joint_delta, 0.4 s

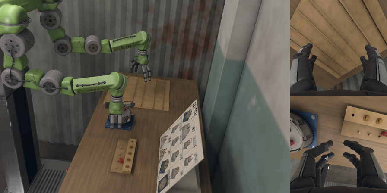R joints -1 -11 82 33 132 133 -150, 523 -184 90, -1 1 -100, 22 -97 -1, 26, tips 19 -21 147, 18 21 147, -18 20 147, -18 -21 147. L joints 16 19 59 27 49 -133 -12, 593 341 122, 0 0 -100, -71 71 0, 126, tips 18 76 146, 18 -76 146, -18 -71 147, -18 72 147. Torso joints 760. Base. Camera 716 -1354 975, -4 86 -51, 99 9 8

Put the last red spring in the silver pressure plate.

R624603397474530445541499t500501500i500500500m500500500r500500500 Lt500500500i500499499m500500500r500500500 B500500500
